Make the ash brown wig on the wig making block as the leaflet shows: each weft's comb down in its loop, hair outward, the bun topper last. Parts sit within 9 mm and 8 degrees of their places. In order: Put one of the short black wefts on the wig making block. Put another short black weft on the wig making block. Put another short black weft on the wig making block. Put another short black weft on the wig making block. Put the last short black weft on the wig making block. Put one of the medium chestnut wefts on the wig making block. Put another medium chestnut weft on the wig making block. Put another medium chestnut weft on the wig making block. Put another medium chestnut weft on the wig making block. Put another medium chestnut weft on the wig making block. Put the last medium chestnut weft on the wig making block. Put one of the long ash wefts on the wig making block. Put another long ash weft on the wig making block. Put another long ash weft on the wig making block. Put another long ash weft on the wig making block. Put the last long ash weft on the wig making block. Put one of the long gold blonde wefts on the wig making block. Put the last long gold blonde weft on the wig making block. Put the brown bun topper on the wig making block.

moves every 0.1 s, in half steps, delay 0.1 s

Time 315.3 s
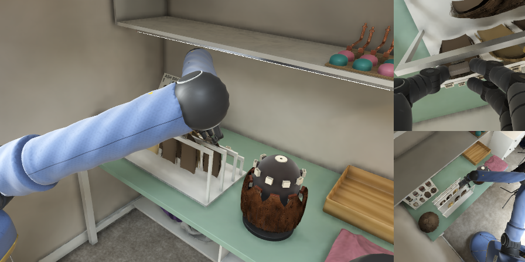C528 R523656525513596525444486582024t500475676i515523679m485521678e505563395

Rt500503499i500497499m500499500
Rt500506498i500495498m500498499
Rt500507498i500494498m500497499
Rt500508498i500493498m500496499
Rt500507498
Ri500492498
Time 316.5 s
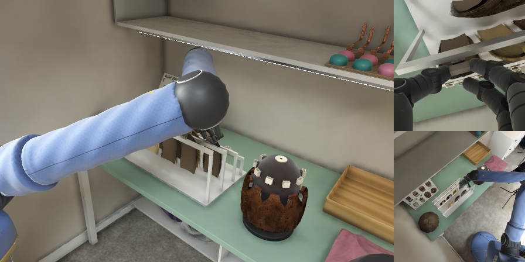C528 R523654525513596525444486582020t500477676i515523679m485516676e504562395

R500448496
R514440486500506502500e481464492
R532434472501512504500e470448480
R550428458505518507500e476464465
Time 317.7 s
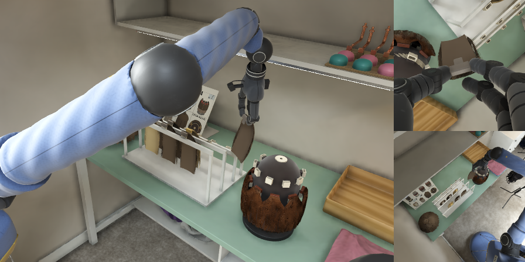C528 R554614488502594533492467594019t500478676i515523679m485515676e488543367

R520476371499524528500e469480460
R520488371495522528500e466466482
R524494370491520525500e468460502
R534498373487518521500t500505498i500491497m500501500e477462525
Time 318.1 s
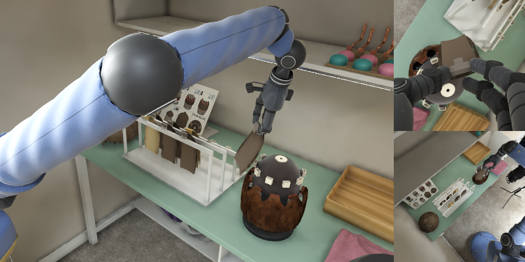C528 R559611460488594533515469594019t500478676i515523679m485515676e480537359

R543502378484518516500e475450557
R556504386478522511500e483448589
R565502395475526507500t500506498e501466607
R580504407472532501500m500499500e520488615
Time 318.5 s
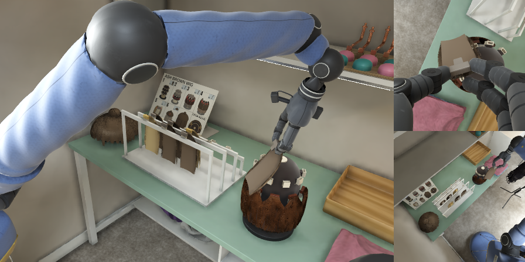C528 R571612435484596524533483593020t500477676i515523678m485516676e476528372

R588510420468538496500i500490497e534506617
R584516444469540492500e534518599
R574522469473540487500e537528573
R563532492478542485500e543542544
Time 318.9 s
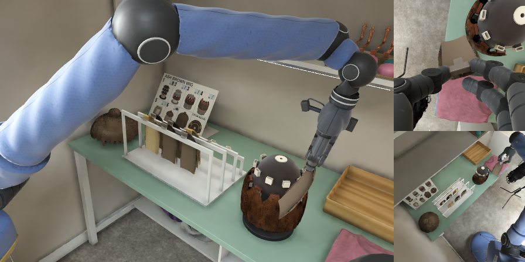C528 R590615422492599508559498581019t500477676i515523678m485515676e481529390

R557542511482544484500e543544527
R554554535486548482500e542546521
R546562554492546483500e546556520
R532560564498542486500e547558514
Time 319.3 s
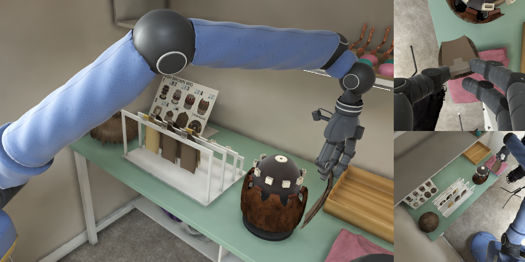C528 R602626428503600498583498556019t500477676i515523678m485515676e488537395

R518554567499536488500
R496540562501524492500
R477526556503512494500
R466514550
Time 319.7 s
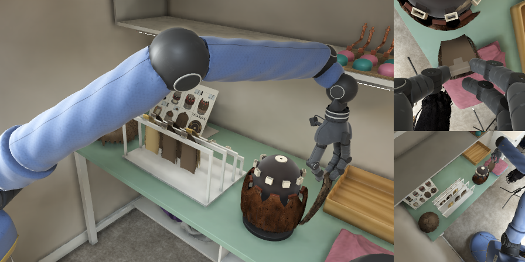C528 R603636441508600497592494539019t500477676i515523678m485515676e493543394

R460508543502502498500
R466506534
R475504525
R486502512
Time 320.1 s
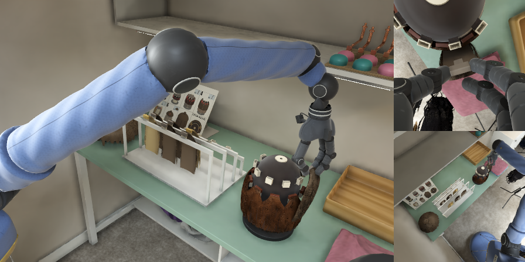C528 R597637449509600498592492538019t500477676i515523678m485515676e492542392

hold
hold
hold
R494504503500500502500
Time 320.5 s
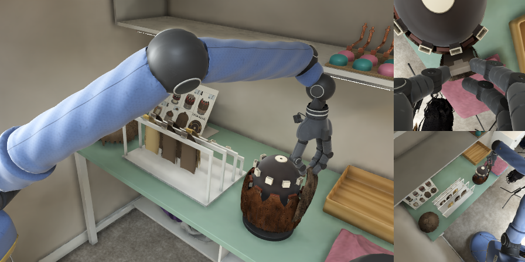C528 R596638450509600498592493538019t500477676i515523678m485515676e492542392

R489514507
R489516507
R491512505502498500500
R494510503
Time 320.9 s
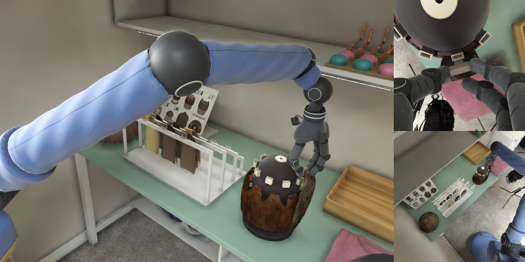C528 R595641451508600498592493539019t500477676i515523678m485515676e493544391

R494512499
R496512498
R496512498
R496510500
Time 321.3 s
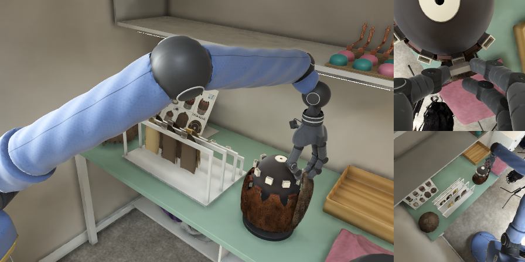C528 R595645451508600498592493539019t500477676i515523678m485515676e494546390

R496508500
R496508500
R496508498
R496506498
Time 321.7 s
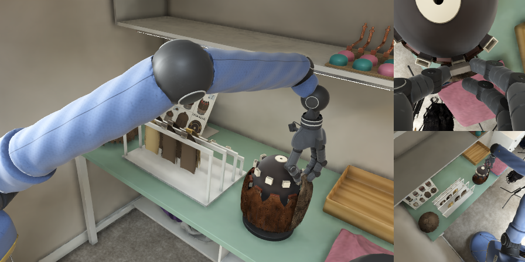C528 R595647451508600498592493539019t500477676i515523678m485515676e495547389

hold
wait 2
Rt500503499i500495498
Rt500500501i500499500
Rt500498500i500502500m500502500
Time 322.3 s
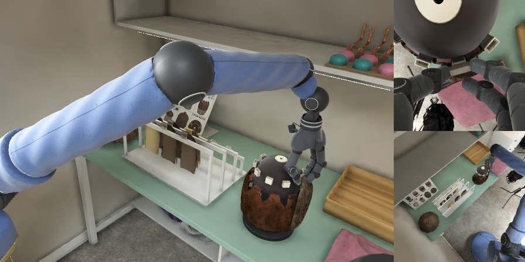C528 R594648451508600498592493539019t500477676i515523678m485515676e495547389

Rt500497500i500503500m500503500
Rt500496499i500504500m500505500
Rt500495500i500505500m500509501
Rt500497500i500503500m500509501
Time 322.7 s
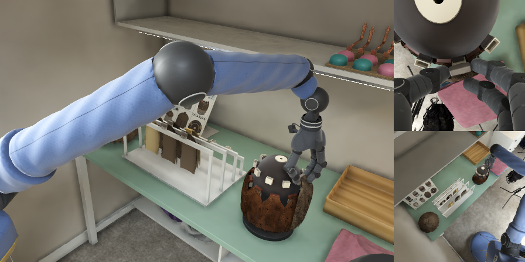C528 R594648451508600498592493539026t500474676i515526679m485518676e495547389

Rm500508501
Rt500499500m500505501
Ri500499500
R498490498
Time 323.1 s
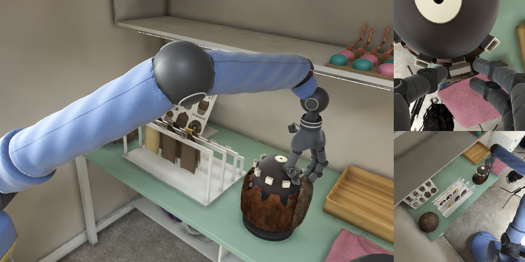C528 R594648451508600498592493539034t500471676i515529679m485527678e495547389

R498482498
R499472494e497492522
R501464490e495490524
R503458488e499494522
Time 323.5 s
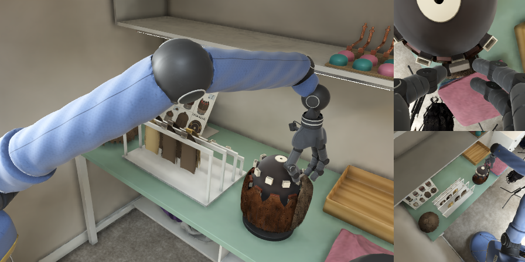C528 R595644451508600498592494539035t500471676i515528679m485527678e493544391

R505462489e497492526
R503474490e497490528
R501484494
hold
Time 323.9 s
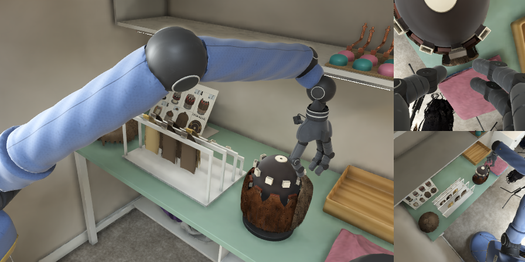C528 R596638449508600498592494539035t500471676i515528679m485527678e491541393

hold
hold
hold
R481490508500492500500t500496500i500504499m500505500
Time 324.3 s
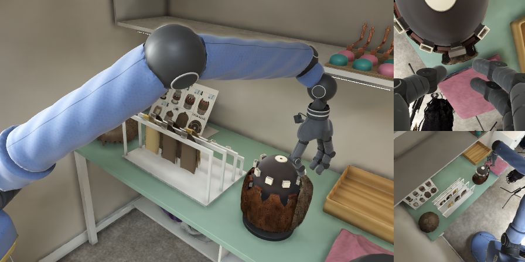C528 R596638449508600498592493539035t500471676i515528679m485527678e491541393

R465484520500484500500t500495500i500505499
R450476532502476500500
R439474541502468500500i500502500
R425476549502460500500
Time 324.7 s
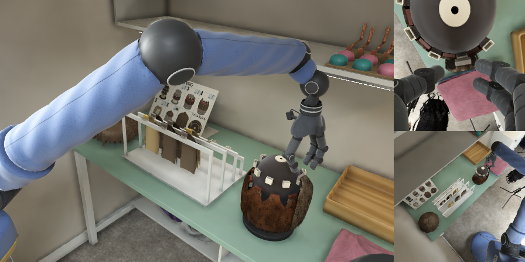C528 R589635454508600500586493551044t500466676i515532678m485532678e487536390

R412482558502456502500
R401484566502450502500e477474493
R394490572502446500500e477474493
R388494575504444499500e481482488
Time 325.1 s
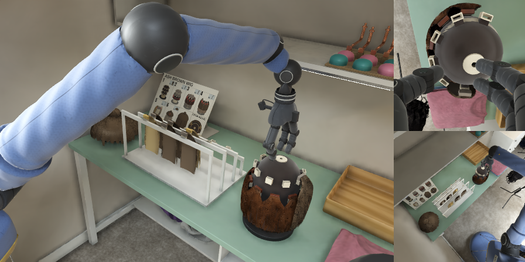C528 R569632468508600503562493578044t500466676i515532678m485532678e480528387

R386498575504442499500e503508476
R386498573504442499500e509516477
R386498573504444497500e508512485
R384498572505444495500e518522486
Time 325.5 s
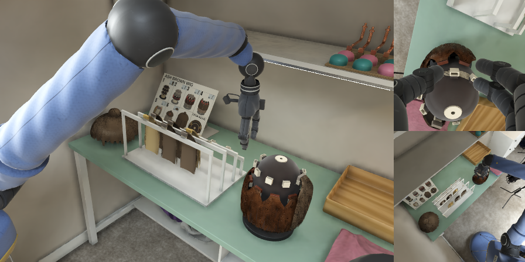C528 R545632484509599508524490597044t500466676i515532678m485532678e478528382

R382496574507442495500e519522490
R387498569507444493500
R391498565505448491500
R400498560505452491500
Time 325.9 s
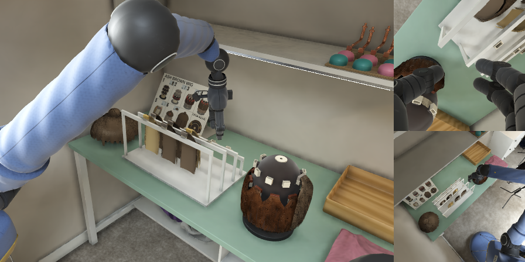C528 R521632500511598515482487597044t500466676i515532678m485532678e479528382

R409498553505458491500e528528505
R426500541507464493500e534536502
R442502533505470495500e519518506
R453500524505478495500
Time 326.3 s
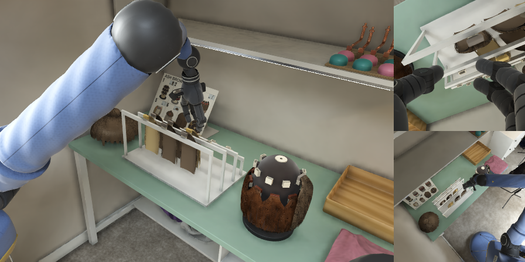C528 R504632511513597522453486587044t500466676i515532678m485532678e482531384

R463500520502486496500
R481500508502492498500
R494498501
hold
